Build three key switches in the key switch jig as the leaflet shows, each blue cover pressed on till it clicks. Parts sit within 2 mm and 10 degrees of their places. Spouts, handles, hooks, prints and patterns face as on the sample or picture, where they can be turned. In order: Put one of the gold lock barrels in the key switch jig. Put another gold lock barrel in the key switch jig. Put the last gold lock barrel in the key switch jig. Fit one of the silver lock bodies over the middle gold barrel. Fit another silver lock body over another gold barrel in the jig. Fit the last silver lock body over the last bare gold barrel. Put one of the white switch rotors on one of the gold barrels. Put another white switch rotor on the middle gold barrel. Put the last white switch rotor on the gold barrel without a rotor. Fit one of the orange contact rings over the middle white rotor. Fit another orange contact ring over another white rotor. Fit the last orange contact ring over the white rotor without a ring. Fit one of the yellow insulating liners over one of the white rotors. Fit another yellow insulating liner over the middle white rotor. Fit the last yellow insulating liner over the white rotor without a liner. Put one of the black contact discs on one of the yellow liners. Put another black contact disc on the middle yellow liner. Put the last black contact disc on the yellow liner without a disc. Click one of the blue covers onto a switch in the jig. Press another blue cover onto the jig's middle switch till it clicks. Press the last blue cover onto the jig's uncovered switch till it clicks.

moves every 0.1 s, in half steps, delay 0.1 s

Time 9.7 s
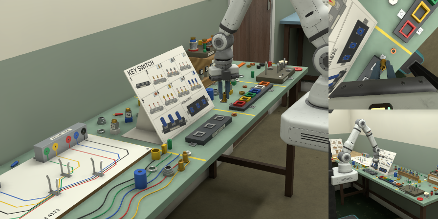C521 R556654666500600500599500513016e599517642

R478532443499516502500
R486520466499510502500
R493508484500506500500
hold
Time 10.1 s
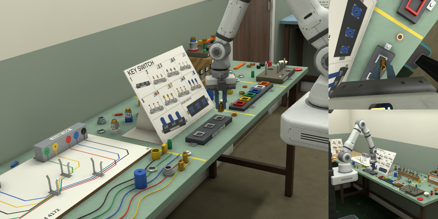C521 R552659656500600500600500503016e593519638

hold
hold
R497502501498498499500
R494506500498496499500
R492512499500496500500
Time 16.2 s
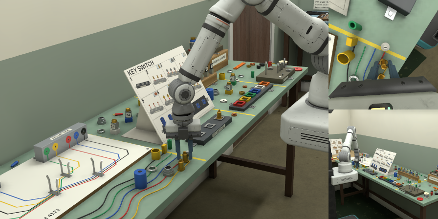C521 R514671576500600500600500497022e568539592

hold
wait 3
R500484500
R500466500
R500436500
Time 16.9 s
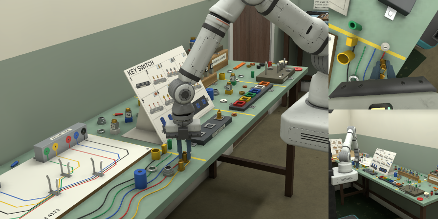C521 R514670576500600500600500497016e569539592

R501416503
R504416510500494500500
R511434522498484499500
R519464543499468497500
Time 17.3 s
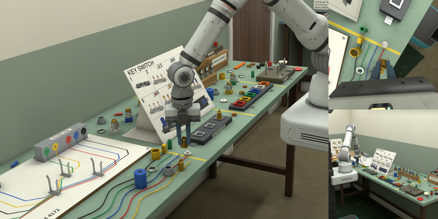C521 R514656577499600500600501499016e576531595

R525484565500454500500
R536496586500440500500
R540498597500432500500
R544502603500428500500
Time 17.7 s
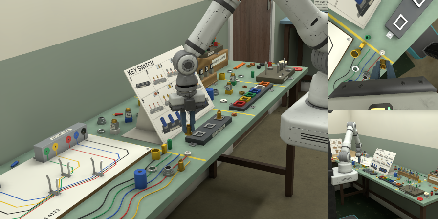C521 R519651589500600500596500528016e581525602

R544508603500426500500
R544514603500426500500
R544522603501426498500
R542526602500426500500
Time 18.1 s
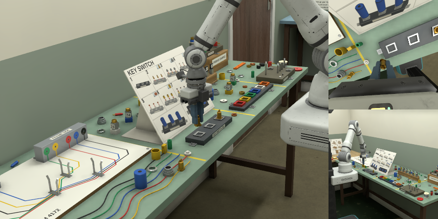C521 R528653610500600499570501571016e585521612

R541526599500428500500
R537522589502438501500
R531516571502448501500
R521512550502462501500
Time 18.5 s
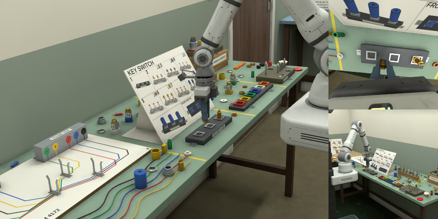C521 R536658630500600499530501596016e585521623

R511506531500476500500
R505504513
R503500503
hold
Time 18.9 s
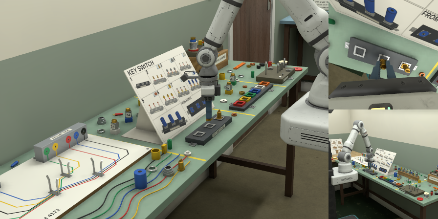C521 R539660637500600499511501599016e586521627

hold
hold
R500508500500498500500
R501518498
R501524498
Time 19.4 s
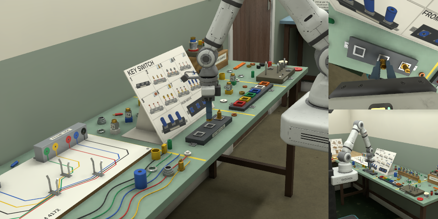C521 R539661637500600500510500599016e585522627

R501524498
R500518500
R502514501
R500510500
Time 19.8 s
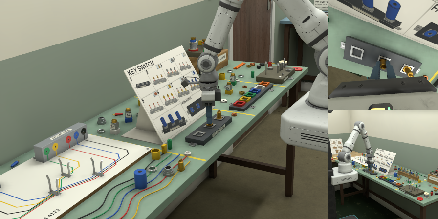C521 R539665637500600500510500599016e582524628

R500508500
hold
hold
R500500500500500500512
hold
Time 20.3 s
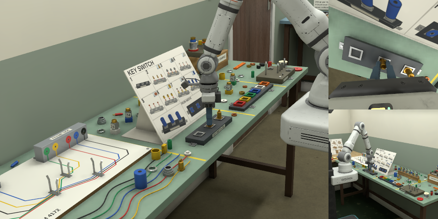C521 R539666637500600500510500599016e581525628

hold
hold
R500498500
R500486500
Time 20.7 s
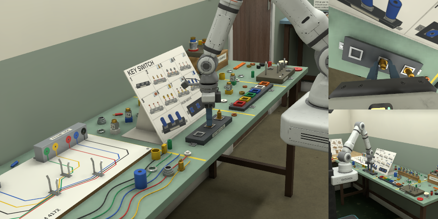C521 R539666637500600500510500599028e581525628

R500470500
R499450493
R494440482500500500505
R482452456
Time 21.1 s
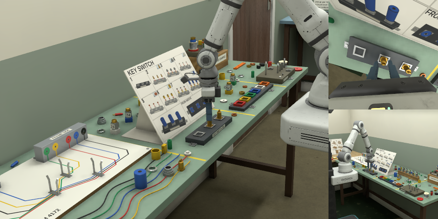C521 R539659636500600500510500599028e585522627

R470474425501502498500
R458492396501504498500
R452498381500504500500
R451498372499504502500
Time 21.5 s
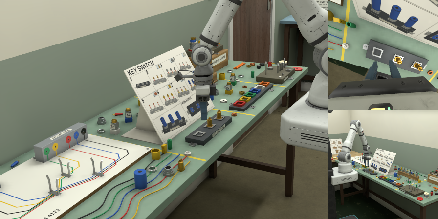C521 R532654620500600500512500599033e587520619

R452500370500504500500
R449500371500504500500
R449502371500504500500
R449504371497504501500
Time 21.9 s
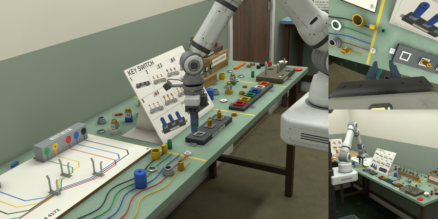C521 R522654594500600501514499599033e582524605

R450506375497504501500
R456512391497504501500
R465514412500504500500
R478514439
